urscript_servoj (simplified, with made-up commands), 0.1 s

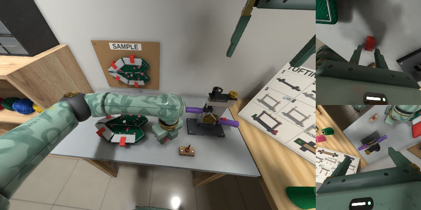R joints 150 39 -99 96 -102 133 -151, 462 -191 385, 1 0 -100, 32 95 0, 110. L joints 87 12 -87 105 112 -115 -12, 427 -7 30, 0 1 -100, 61 -79 -1, 38. Torso joints 203. Base. Head 5 47. Camera 208 7 476, 68 7 -73, 10 -100 0
right: servoj([2.6101, 0.6730, -1.7356, 1.6699, -1.7866, 2.3196, -2.6396])
right: rq_move(0)
left: servoj([1.5240, 0.2163, -1.5181, 1.8366, 1.9527, -2.0138, -0.2077])
left: rq_move(167)
set_torso([0.203])
set_base([0.000, 0.000, 0.0000])
set_head([0.0955, 0.8120])

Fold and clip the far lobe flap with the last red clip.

left: servoj([1.4916, 0.2161, -1.5272, 1.8290, 1.9084, -1.9983, -0.2234])
set_base([0.000, 0.000, 0.0002])
